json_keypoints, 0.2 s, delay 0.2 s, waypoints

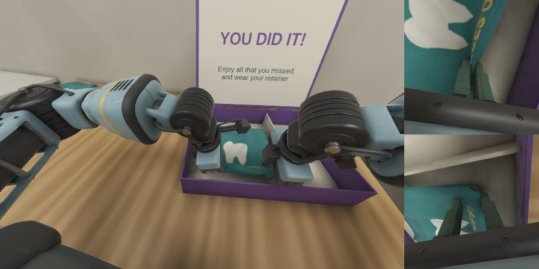R 491 -99 43, 26 7 -96, -95 -17 -27, 30. L 477 33 31, 19 -28 -94, -97 -18 -15, 7. Base. Head 15 42. Camera 240 22 362, 72 19 -67, 26 -97 0
{"right": {"points": [459.8, -107.7, 158.3, 514.4, -95.2, 49.3, 467.1, -103.5, 36.1]}, "left": {"points": [453.9, 66.1, 143.5, 464.0, 30.3, 28.6, 490.1, 35.2, 32.5]}, "base": [0.0, 0.0, 0.000], "head": [0.260, 0.732]}

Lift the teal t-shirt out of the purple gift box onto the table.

{"right": {"points": [469.5, -105.0, 158.4, 512.4, -74.3, 47.7, 464.3, -82.9, 37.9]}, "left": {"points": [452.8, 66.5, 142.1, 464.1, 30.2, 27.6, 489.0, 35.0, 31.4]}, "base": [-0.1, 0.2, 0.000], "head": [0.256, 0.733]}
